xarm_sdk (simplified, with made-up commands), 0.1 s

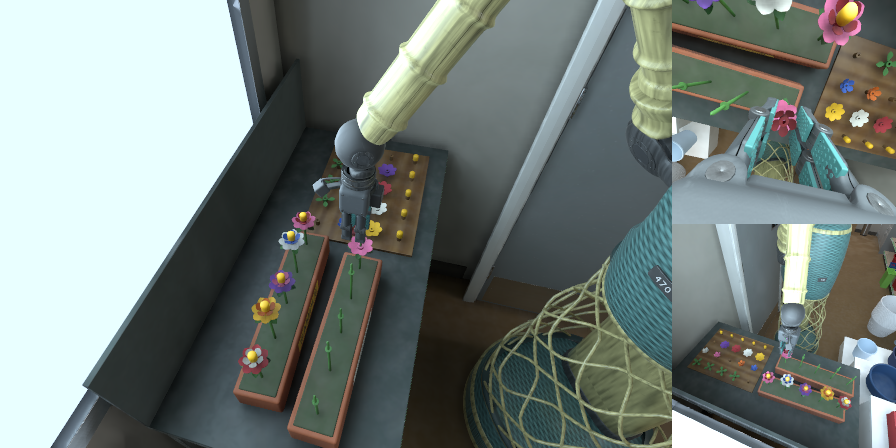R 656 -304 227, 1 -1 -100, -49 -87 0, 27. Base. Camera 808 222 912, -13 -62 -78, -97 22 -2
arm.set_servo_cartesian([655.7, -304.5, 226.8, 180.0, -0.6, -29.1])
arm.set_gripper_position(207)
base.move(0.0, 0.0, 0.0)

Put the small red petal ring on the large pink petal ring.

arm.set_servo_cartesian([652.7, -303.0, 225.5, 180.0, -0.6, -28.6])
arm.set_gripper_position(187)
base.move(-0.1, 0.0, 0.0)
